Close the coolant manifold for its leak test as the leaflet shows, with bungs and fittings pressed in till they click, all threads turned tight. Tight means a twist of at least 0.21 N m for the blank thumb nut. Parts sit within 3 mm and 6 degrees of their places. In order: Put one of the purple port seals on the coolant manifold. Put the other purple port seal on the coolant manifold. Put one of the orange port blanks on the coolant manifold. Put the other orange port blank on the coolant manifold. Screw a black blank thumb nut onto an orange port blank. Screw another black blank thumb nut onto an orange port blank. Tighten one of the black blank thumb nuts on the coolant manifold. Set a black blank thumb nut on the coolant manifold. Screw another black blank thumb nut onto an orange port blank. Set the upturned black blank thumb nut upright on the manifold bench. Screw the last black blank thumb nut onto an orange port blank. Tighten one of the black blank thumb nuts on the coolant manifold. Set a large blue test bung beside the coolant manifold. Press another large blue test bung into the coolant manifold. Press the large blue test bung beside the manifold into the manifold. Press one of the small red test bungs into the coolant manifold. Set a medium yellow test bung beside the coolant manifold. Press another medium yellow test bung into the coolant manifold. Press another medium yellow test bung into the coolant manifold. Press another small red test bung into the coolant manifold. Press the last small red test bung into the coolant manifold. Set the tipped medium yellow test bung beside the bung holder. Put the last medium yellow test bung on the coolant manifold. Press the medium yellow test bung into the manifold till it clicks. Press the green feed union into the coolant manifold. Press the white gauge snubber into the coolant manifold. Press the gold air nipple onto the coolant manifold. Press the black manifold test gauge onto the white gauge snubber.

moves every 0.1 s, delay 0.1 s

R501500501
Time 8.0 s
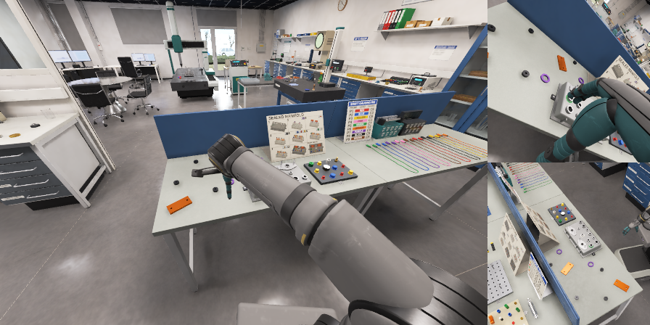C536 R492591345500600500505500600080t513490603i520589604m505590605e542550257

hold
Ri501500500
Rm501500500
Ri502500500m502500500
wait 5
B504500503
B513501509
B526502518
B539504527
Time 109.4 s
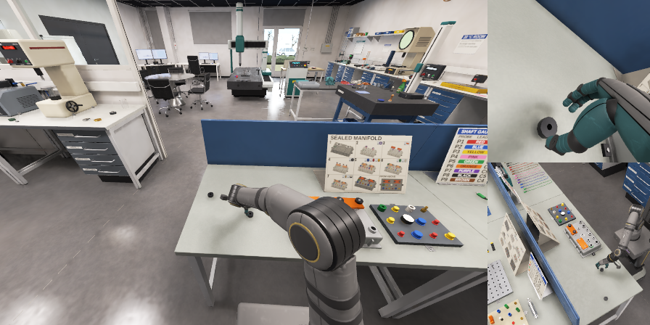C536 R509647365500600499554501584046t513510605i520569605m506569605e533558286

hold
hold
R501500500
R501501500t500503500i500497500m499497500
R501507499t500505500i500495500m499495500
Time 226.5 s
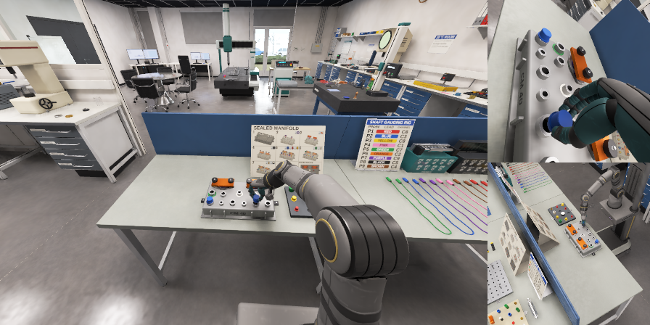C536 R515631368500600500426500567018t513523604i520554605m505554605e542554280

hold
hold
R501503499499500501500
R502505499498500503500
R501506499
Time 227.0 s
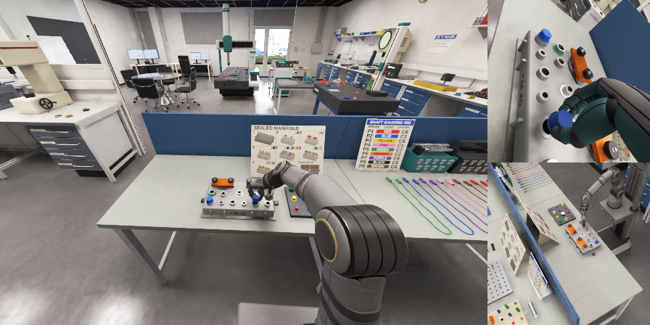C536 R515631368499600500426500567018t513523604i520554605m505554605e542555281

R501506501
R500505501
R500506502
R500506501
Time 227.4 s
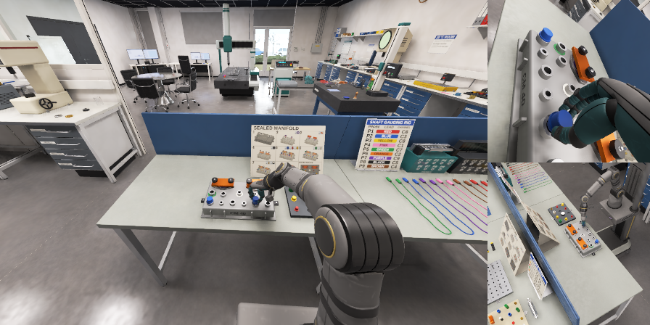C536 R515633368497600498426499567018t513523604i520554605m505554605e542555282

R501507500
R501509499
R501512499
R501514498
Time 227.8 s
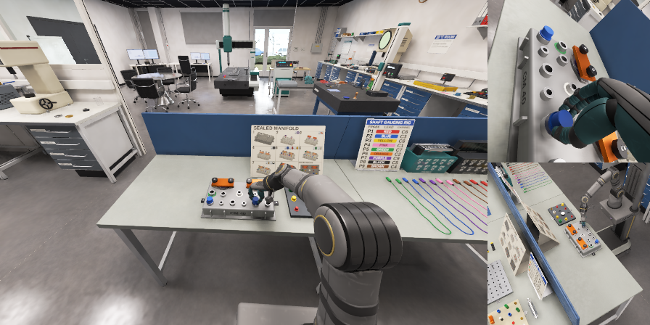C536 R515635368497600499426499567018t512523604i520554605m505554605e542555283

R501515497
hold
hold
R501505499
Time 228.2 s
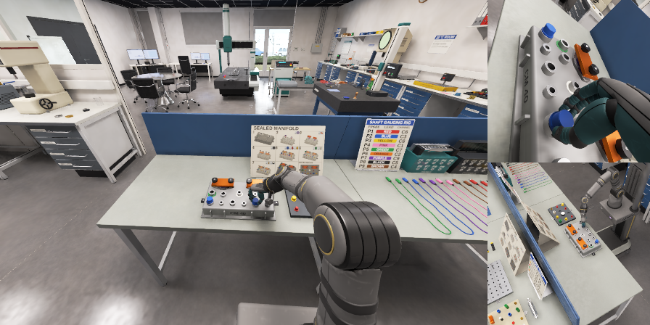C536 R515637368497600500426498567018t512523604i520554605m505554604e542556283

R501501501
R500500501
hold
hold
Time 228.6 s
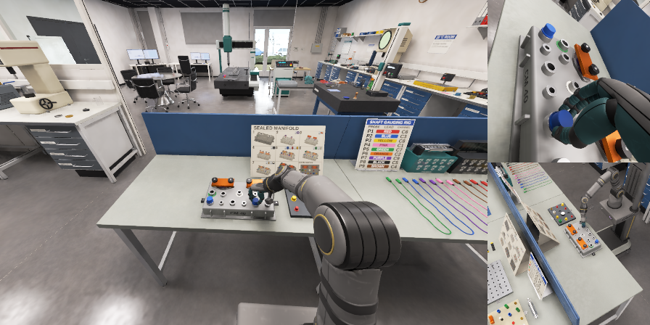C536 R515636368497600499426499567018t512523604i520554605m505554604e542556283

hold
Rt502514496i499492498m500494498
Rt500505499i500497499m500498499
R501500500t500499500i500501500m500501500
R501498500t500499500i500502500
R502492500t500499500i500502500m500502500
R505484501500501500500t500498500i500502500m500502500
R521478501500504499500t500495500i500506500m500506500
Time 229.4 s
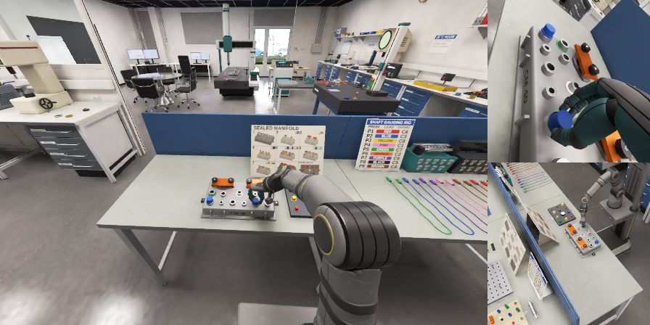C536 R515636368497600498426499567023t512521604i520556606m505556605e542556283

R541478501500508499500t501494500i500507500m500507500
R561486501501512499500t501496500
R574497502501515499500
R580510502501517499500
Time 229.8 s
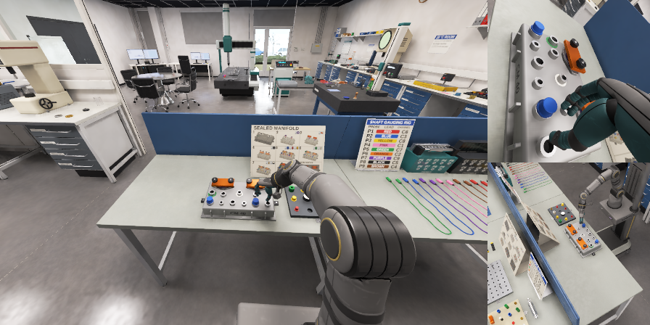C536 R525630368498600499431499572034t513516604i520563606m505563605e544554280

R580520502500517499500e511504508
R575527501500516499500
R566530501500515499500
R549530501500511498500
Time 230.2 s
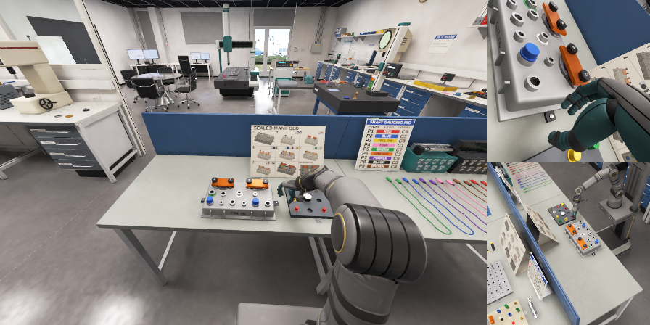C536 R550634369499600500445499583036t513515604i520564606m505564605e548555281

R531527501500507499500
R514519500
R506510500
hold
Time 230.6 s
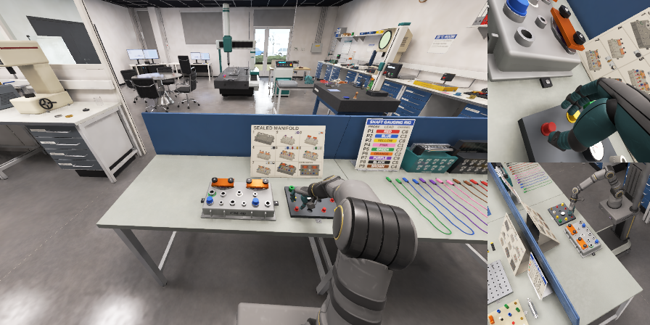C536 R563643369499600500453500588036t513515604i520564606m505564605e551557285

hold
hold
R499507500t500503500i500496499m500498500
R499513500t500505500i500494499m500496500
R499517500t500505500i500495500
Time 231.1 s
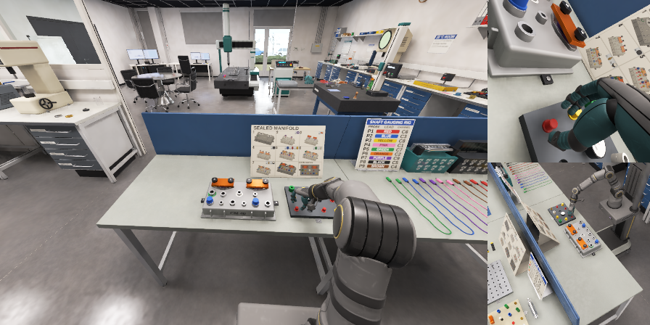C536 R563644369500600500454500589035t513516604i520563605m505563605e551558286

R500516500t500504500i500496500m500496500
R500512500t500504500i500496500m500496500
R500508500i500496500m500496500
Rt500504500i500496500m500496500
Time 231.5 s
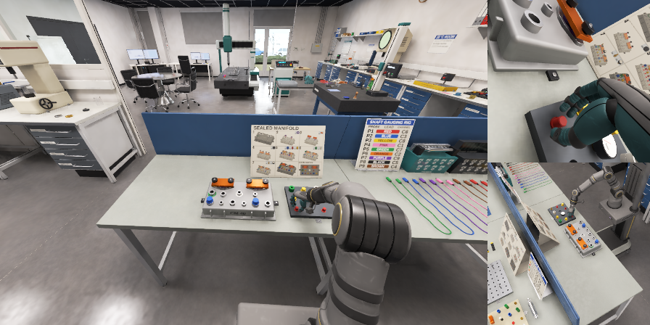C536 R563650369500600500454500589022t513522604i520556605m505558605e552559288

Rt500504500i500496500m500496500
Rt500504500i500496500m500496500
Rt500504500i500496500m500496500
Rt500504500i500496500m500496500
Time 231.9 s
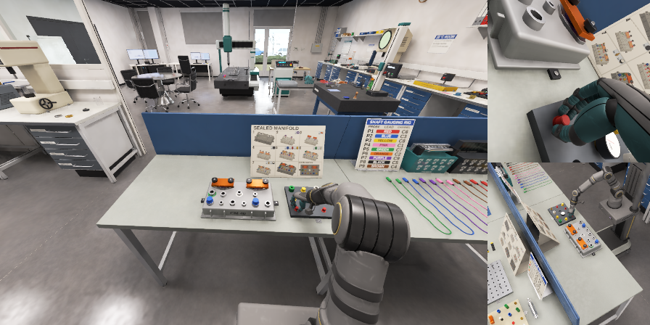C536 R563650369500600500453500589014t513526604i520552605m505553605e552559288

Rt500504500i500495500m500496500
Rt500499500i500495500m500501500
Rt500502500i500499500m500499500
Rt500508498i499498499m500498499
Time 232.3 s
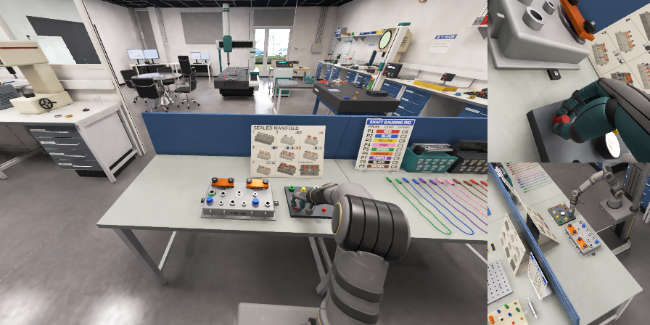C536 R563650369500600500453500589009t513527605i521547606m505551605e552559288

Rt501511497m500496499
Rt501508498m500497499
R501499500t501508497i499497498m500496498
R500495500
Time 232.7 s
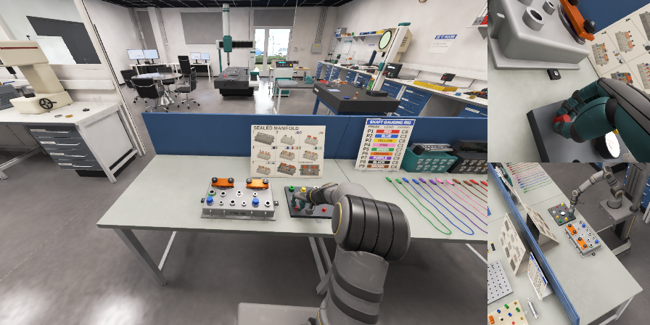C536 R563650369500600500454500589007t513529604i520548606m505551605e552559288

R500487500
R491477500i499495499m500495499
R475468500
R456463500
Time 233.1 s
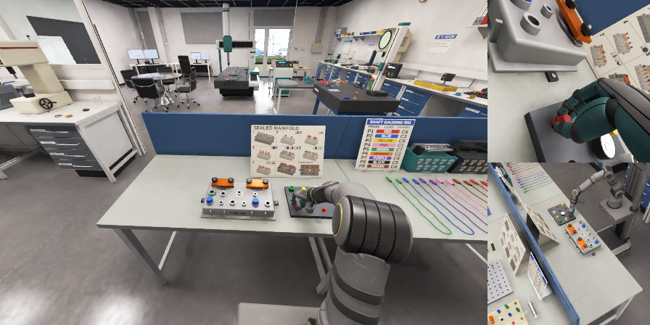C536 R562646369500600500454500589007t513530604i520548605m506550605e551557285

R441460500
R432461500t501509497m499495497
R427462500t501511497i499495498
R424466500500500500500t501512496
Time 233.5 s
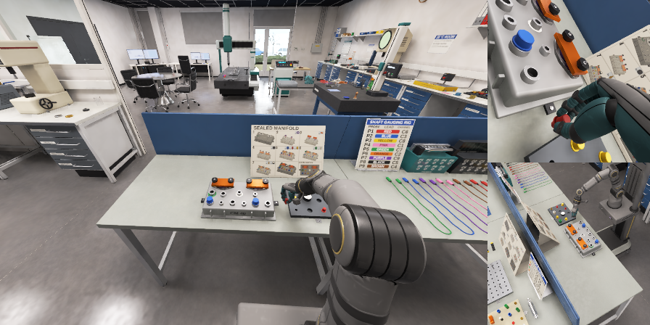C536 R546635369500600500454500589007t513529604i520548605m506550605e546554279

R421471499m500495498
R419478499i499494498
R418486499
R417494500
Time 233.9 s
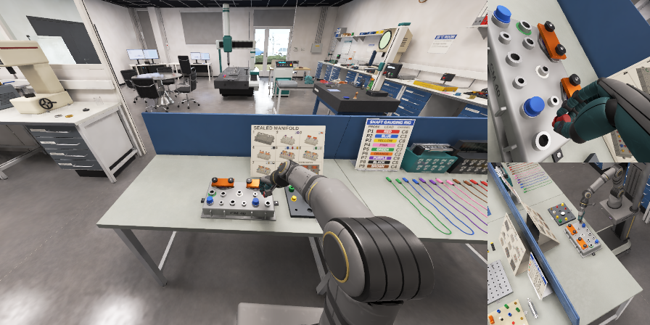C536 R518625369500600500453500589006t513530604i520548605m505550605e540552274

R417503500
R419508500
R423511499t500507498i499496498m500496498
R437513499
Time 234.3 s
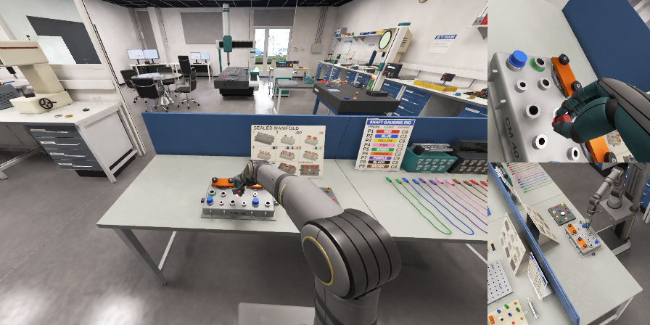C536 R495625369501600500453500589006t513530604i520547605m505550605e534554277

R457517499i499496499
R477516500t501508498
R491512500
hold
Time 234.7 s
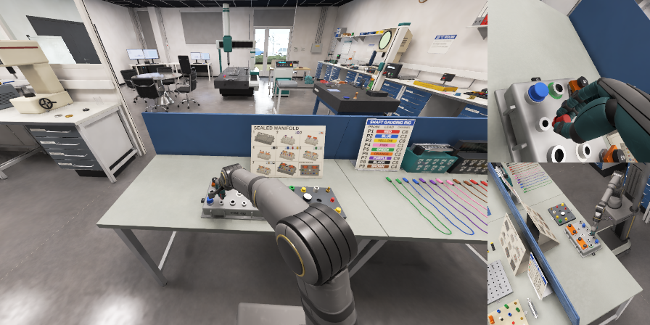C536 R478630369500600500454500589007t513529604i520548605m506550605e527557281

hold
hold
hold
R501499500
hold
